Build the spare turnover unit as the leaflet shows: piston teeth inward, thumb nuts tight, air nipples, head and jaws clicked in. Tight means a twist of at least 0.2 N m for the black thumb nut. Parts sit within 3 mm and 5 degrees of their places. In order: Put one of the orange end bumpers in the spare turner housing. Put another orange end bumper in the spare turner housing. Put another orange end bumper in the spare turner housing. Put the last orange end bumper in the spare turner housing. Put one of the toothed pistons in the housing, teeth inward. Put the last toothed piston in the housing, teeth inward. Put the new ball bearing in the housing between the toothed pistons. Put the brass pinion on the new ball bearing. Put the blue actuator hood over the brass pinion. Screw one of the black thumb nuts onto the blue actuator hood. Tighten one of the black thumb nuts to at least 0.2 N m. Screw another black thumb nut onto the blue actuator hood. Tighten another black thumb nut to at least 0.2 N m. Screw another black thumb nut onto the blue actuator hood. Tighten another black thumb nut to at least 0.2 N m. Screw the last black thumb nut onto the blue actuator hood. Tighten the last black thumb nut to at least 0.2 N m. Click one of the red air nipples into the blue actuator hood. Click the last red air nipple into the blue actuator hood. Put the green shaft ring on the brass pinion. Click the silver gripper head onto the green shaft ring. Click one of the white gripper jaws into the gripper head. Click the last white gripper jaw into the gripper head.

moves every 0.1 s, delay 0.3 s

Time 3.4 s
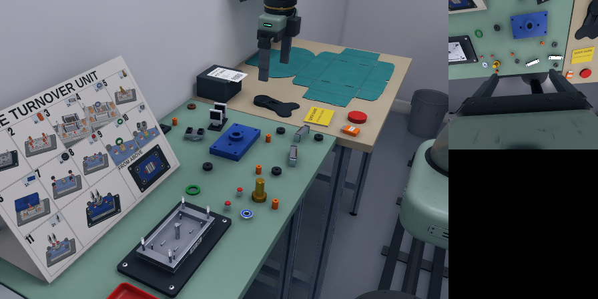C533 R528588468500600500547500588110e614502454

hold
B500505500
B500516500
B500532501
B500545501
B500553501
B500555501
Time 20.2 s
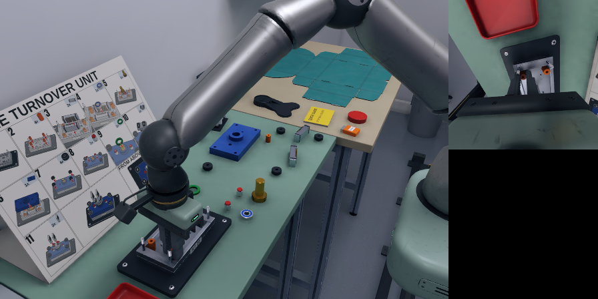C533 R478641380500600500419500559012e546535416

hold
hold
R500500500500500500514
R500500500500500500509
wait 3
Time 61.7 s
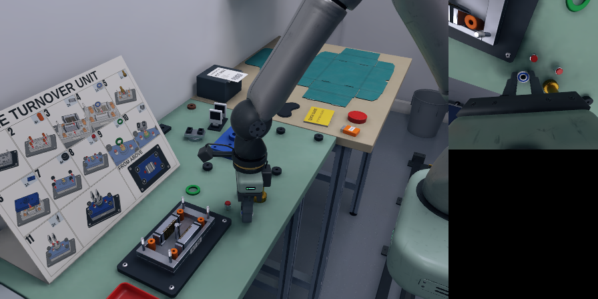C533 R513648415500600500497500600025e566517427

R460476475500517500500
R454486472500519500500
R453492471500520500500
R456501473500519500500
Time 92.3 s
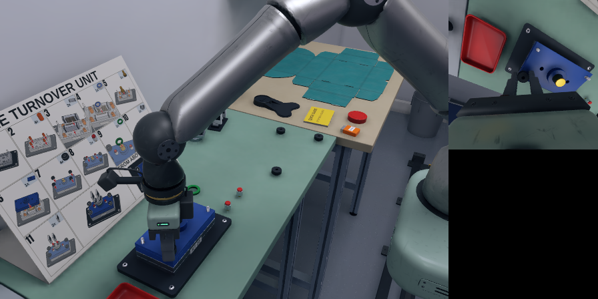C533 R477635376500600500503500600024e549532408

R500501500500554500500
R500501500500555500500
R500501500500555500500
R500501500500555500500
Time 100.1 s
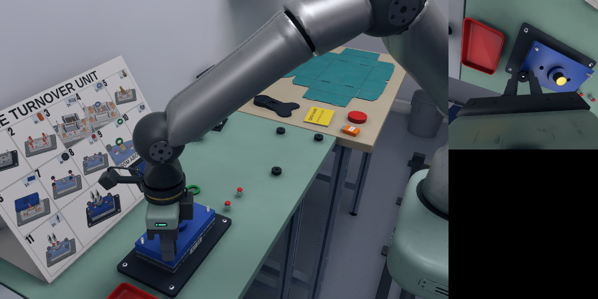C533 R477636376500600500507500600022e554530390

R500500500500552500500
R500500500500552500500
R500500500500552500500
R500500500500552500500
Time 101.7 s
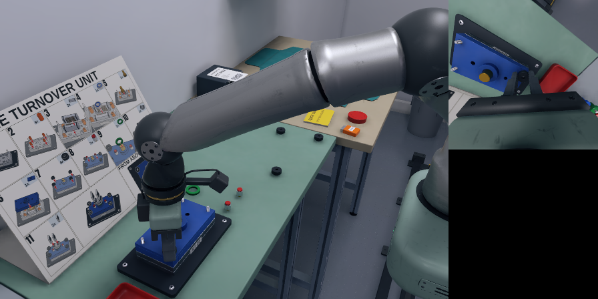C533 R478636376500600500508500400022e559540364

hold
hold
R500500500500499500514
R500500500500499500513
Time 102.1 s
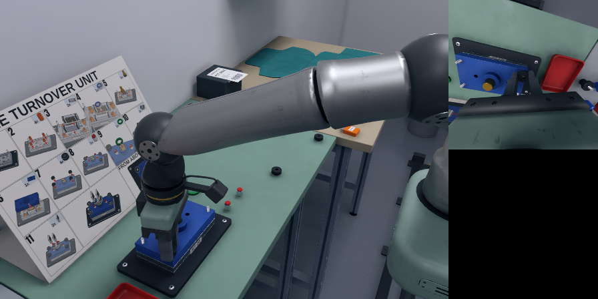C533 R478636376500600499483499401022e560545358

R500501501501500500500
hold
R500500500500494500500
R500500500500473500500
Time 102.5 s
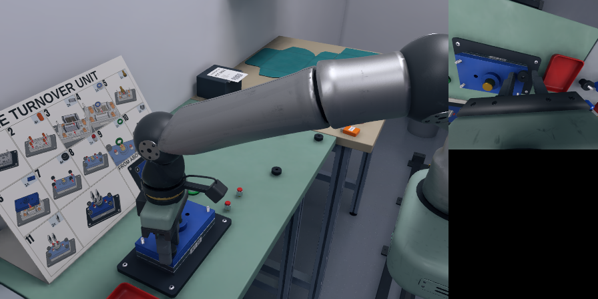C533 R477636376500600499483499401036e560545358

R500500500500452500500
R500499500500443500500
R500499500500441500500e498490514
R500500500500441500500
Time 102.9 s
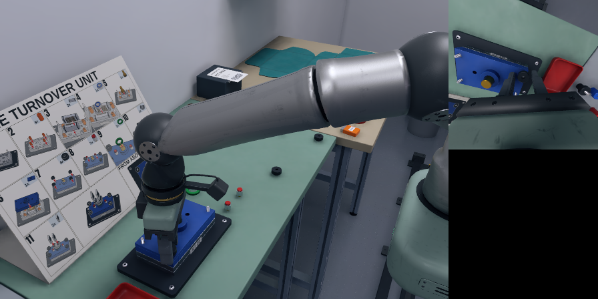C533 R477636376500600500501500400035e560544359

R500500500500441500500
R500500500500441500500
R500500500500441500500
R500500500500441500500
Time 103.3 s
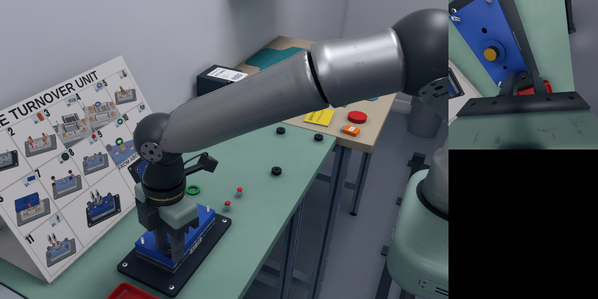C533 R477636375500600500578500437035e559539365

R500499500500442499500e496494516
R500500500500442499500
R500500500500441500500
R500500501499441500500
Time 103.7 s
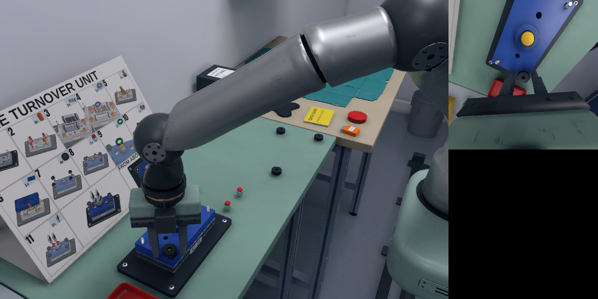C533 R477636376500600500597500522035e557535374

R500500500500441500500
R499500500500442500500e497497514
R500500500500442500500
R500500500500441500500
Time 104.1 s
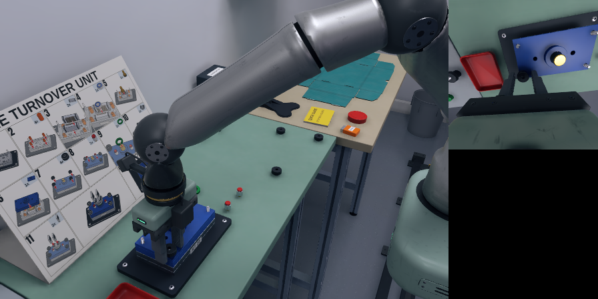C533 R478636376500600500553500585035e556532381

R500500500500441500500
R500500500500442500500
R500500500500441500500
R500500500500441500500
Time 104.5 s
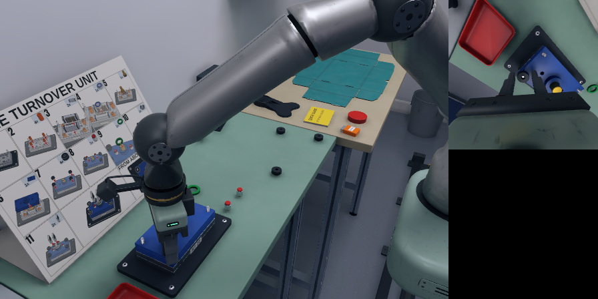C533 R477636376500600500457500590035e554531389

R500500500500441500500e496500514
R500500500500442500500
R500500500500442500500
R500500501500441500500
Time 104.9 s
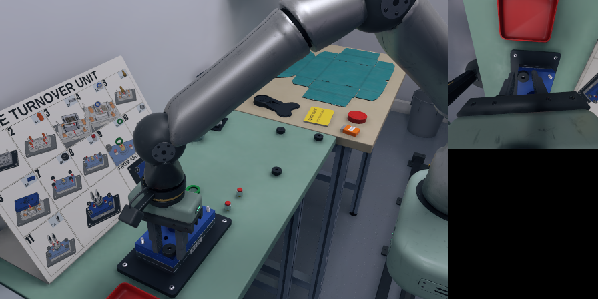C533 R477636376500600500406500533035e552530397

R500500500500441500500
R501500500500442500500
R500500500500447500500
R500500500500468500500
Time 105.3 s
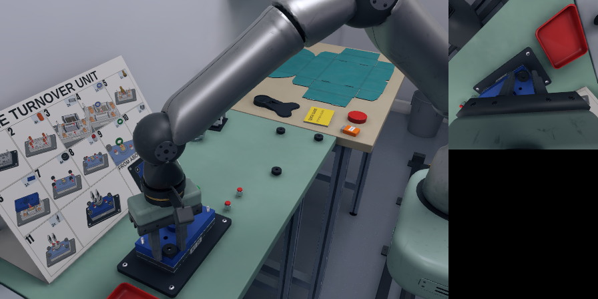C533 R477636376500600500422500438035e550531404

R500500500500490500465
hold
hold
hold
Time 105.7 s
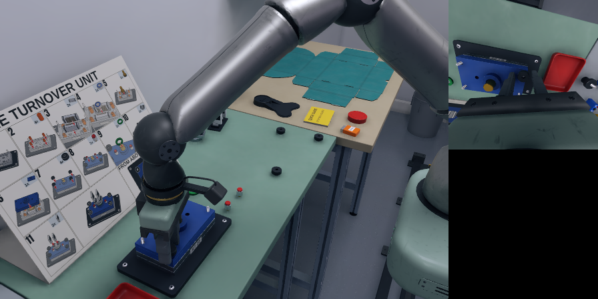C533 R477636376500600500482500402035e548533411

hold
hold
R500500500500523500500
R500501500500547500500
R500501500500555500500e505496481
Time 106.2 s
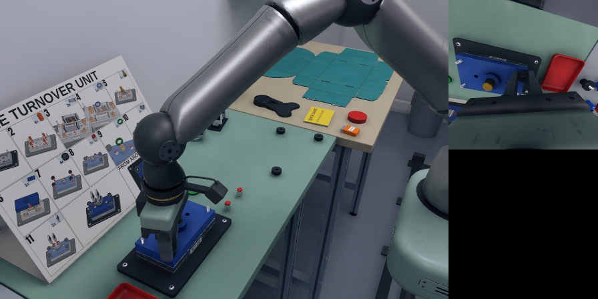C533 R477636376500600500483500402022e548533411

R500501500500554500500
R500501500500555500500
R500501500500555500500
R500501500500555500500
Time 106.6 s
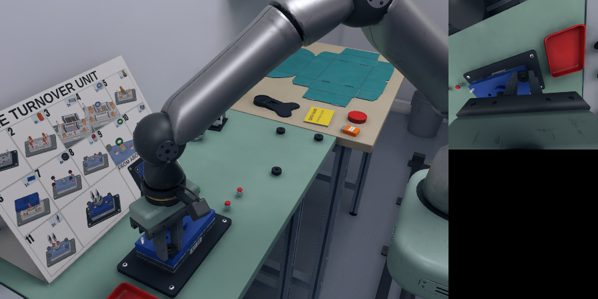C533 R477636376500600500426500433022e550531405

R500501500500555500500
R500501500500554500500
R500501500501555500500e504501480
R500501500501555500500
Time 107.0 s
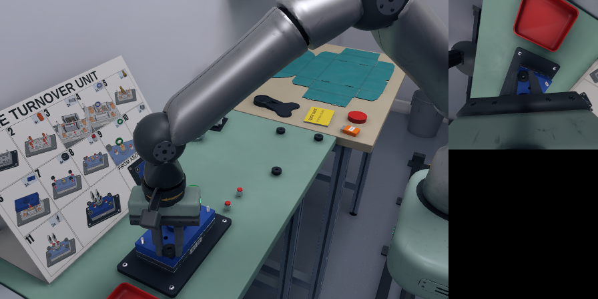C533 R477636376500600500401500510022e551530399

R500501500500555500500
R500501500500554500500
R500501500500554500500
R500501500500555500500e504504481
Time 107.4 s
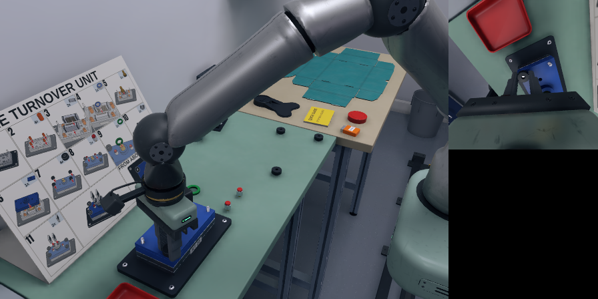C533 R477636376500600500441500581022e553530391

R500501500500555500500
R500501500500555500500
R500501500500555500500
R500501500500554500500
